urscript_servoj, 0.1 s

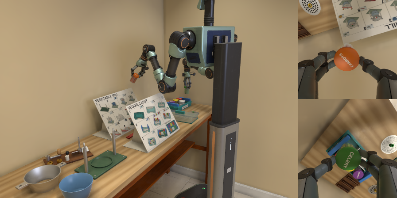R joints 27 9 80 9 -107 -160, 554 -302 1050, 0 1 -100, -93 37 1, 46, tips 0 -31 145, 12 32 146, -12 32 146. L joints 15 1 129 -11 -112 -96, 516 285 1235, 52 19 -83, -7 98 18, 46, tips 0 31 145, 12 -32 146, -12 -31 146. Torso joints 942. Base. Camera -1022 1243 1520, 79 -55 -26, -58 -81 -3
servoj([0.4731, 0.1634, 1.3879, 0.1636, -1.8624, -2.7901]) # right
rq_move(163) # right
set_thumb([0.000, -0.031, 0.145]) # right
set_index([0.012, 0.032, 0.146]) # right
set_middle([-0.012, 0.032, 0.146]) # right
servoj([0.2694, 0.0199, 2.2560, -0.1906, -1.9596, -1.6717]) # left
rq_move(163) # left
set_thumb([0.000, 0.031, 0.145]) # left
set_index([0.012, -0.032, 0.146]) # left
set_middle([-0.012, -0.031, 0.146]) # left
set_torso([0.942])
set_base([0.000, 0.000, 0.0000])

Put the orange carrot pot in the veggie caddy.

servoj([0.4638, 0.1451, 1.3814, 0.1390, -1.8466, -2.8072]) # right
rq_move(193) # right
set_thumb([0.000, -0.002, 0.134]) # right
set_index([0.012, 0.007, 0.139]) # right
set_middle([-0.012, 0.008, 0.139]) # right
servoj([0.2695, 0.0175, 2.2571, -0.1936, -1.9600, -1.6738]) # left
rq_move(193) # left
set_thumb([0.000, 0.002, 0.134]) # left
set_index([0.012, -0.008, 0.140]) # left
set_middle([-0.012, -0.007, 0.139]) # left
